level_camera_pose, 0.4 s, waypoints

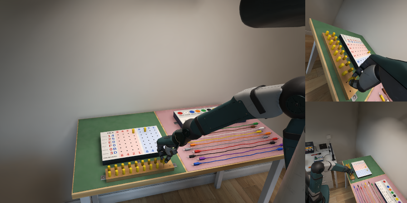R 67 628 698, 0 100 0, -67 0 75, 0, tips 15 35 124, 16 57 125, 7 44 72. Camera 692, 1 45 89, 100 -3 0
R517657424500600500433500575000t500500500i500500500m500500500

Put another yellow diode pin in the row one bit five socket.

R511649431500600500433500575000t501512496i502488496m500500495
